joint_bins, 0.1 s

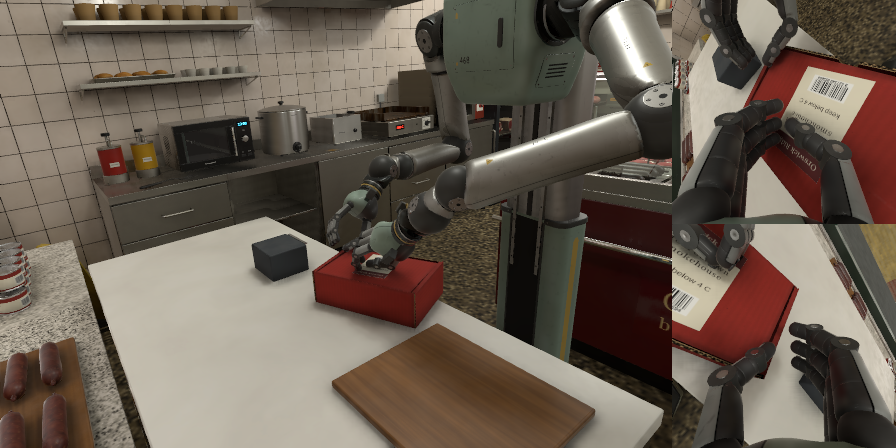R joints -18 4 -17 114 -5 -43 40, 501 -63 963, 73 31 -61, 68 -42 60, 17, tips 0 -19 145, 23 15 147, 0 15 147, -23 15 147. L joints 42 48 -74 97 -34 3 80, 497 65 960, 17 -75 -64, -72 35 -60, 2, tips 0 10 145, 23 -10 147, 0 -10 146, -23 -11 147. Torso joints 924. Base. Camera 886 821 1354, -37 -87 -33, -91 42 -8

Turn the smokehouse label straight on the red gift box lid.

128 128 128 128 128 128 128 54 128 129 128 128 128 128 128 128 128 128 128 128 128 130 125 132 131 127 129 23 128 127 127 128 128 128 128 128 128 128 128 128 128 128 128 128
